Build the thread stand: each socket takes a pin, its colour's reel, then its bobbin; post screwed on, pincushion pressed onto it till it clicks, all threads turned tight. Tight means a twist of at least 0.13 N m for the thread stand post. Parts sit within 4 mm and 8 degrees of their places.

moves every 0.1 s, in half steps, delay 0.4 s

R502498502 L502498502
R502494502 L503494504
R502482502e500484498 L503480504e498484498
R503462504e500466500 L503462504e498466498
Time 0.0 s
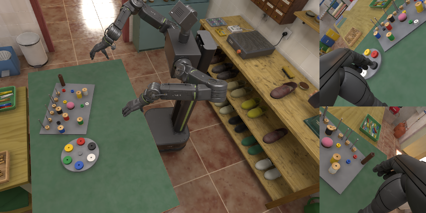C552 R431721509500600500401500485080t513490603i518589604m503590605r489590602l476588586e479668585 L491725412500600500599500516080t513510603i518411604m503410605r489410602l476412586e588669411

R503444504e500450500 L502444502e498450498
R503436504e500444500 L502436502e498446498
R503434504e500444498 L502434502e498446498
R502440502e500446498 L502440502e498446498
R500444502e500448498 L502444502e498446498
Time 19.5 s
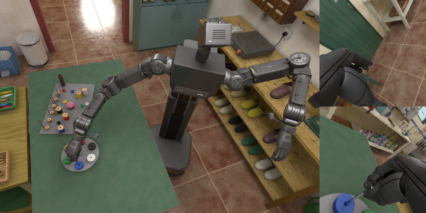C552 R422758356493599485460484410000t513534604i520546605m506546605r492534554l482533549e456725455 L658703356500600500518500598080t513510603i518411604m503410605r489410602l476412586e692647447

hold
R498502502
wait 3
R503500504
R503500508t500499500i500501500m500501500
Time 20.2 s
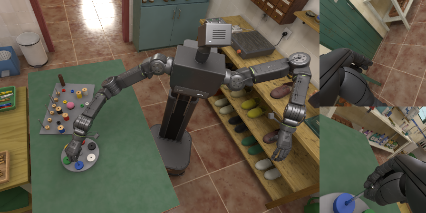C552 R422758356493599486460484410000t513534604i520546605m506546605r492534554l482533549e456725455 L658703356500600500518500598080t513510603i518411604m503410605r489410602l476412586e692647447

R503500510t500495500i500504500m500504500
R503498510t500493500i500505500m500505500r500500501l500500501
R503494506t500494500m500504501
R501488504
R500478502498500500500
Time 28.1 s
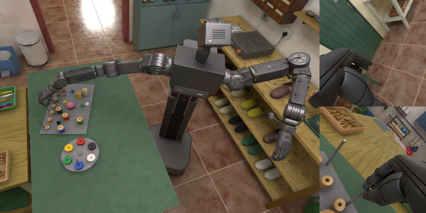C552 R358763440483598491415480451000t513532605i521544605m506542606r492534555l482533550e453717482 L658703356500600500518500598080t513510603i518411604m503410605r489410602l476412586e692647447

R504418499500490500500
R506394497500484500500
R513374490502480498500
R521370481500478498500t500501499e486454516
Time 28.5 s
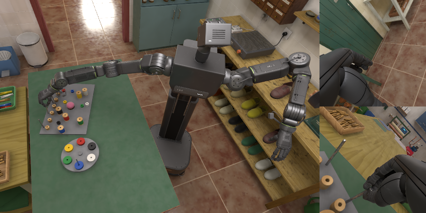C552 R358762440483598490415480451000t513532605i520545605m506542605r492534554l482533549e453717483 L658703356500600500518500598080t513510603i518411604m503410605r489410602l476412586e692647447

R539382464502476498500
R559408445502474500500m499500500
R579452428502474500500
R591494416500476500500
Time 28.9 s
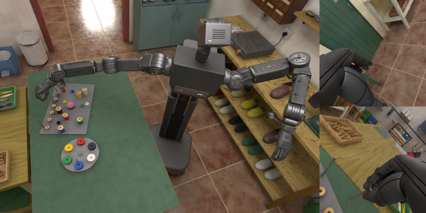C552 R358746440484598489419480444000t513532605i520545605m506542605r492534554l482533549e452712486 L658703356500600500518500598080t513510603i518411604m503410605r489410602l476412586e692647447

R596524411500478498500
R598536409500480498500
R600538409500480498500e511520505
R600540409498480498500m501500500e506514501
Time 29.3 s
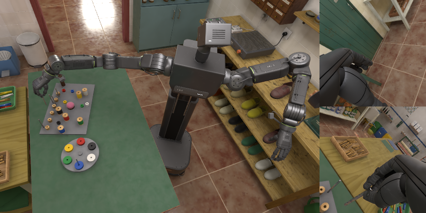C552 R366729431486598488428481433000t512532604i520544605m505542605r492534554l482533549e451707488 L658703356500600500518500598080t513510603i518411604m503410605r489410602l476412586e692647447

R600540409498480498500
R600540409499480496500
R600538409500480498500
R600538407500480498500
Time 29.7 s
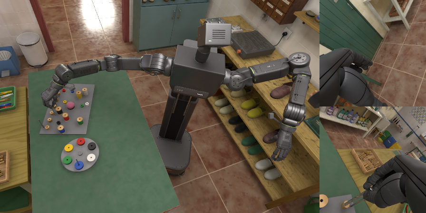C552 R383734416487598487437482425000t512532604i520544605m505542605r492534554l482533549e454712490 L658703356500600500518500598080t513510603i518411604m503410605r489410602l476412586e692647447

R600538409498482498500
R600536407498482498500
R600536409500480498500e479480454
R598536409500480498500e478478447
